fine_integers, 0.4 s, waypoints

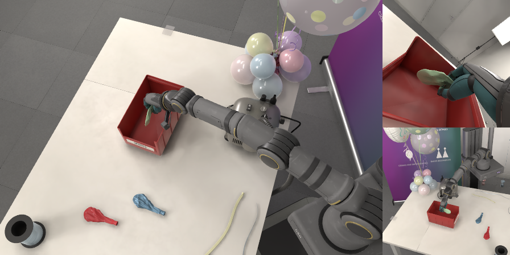R 398 -615 108, 8 -14 -99, 47 -87 17, 7, tips 13 30 105, 18 48 105, 3 50 105. Camera 516 20 1184, -17 -42 -89, -90 43 -3
39760,-61510,10752,28872,7386,624,654,1301,2988,10463,1758,4804,10498,344,5000,10536

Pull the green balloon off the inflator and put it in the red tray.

39833,-61795,7640,28846,7371,643,0,1314,4139,10132,1733,4295,10302,408,4494,10332
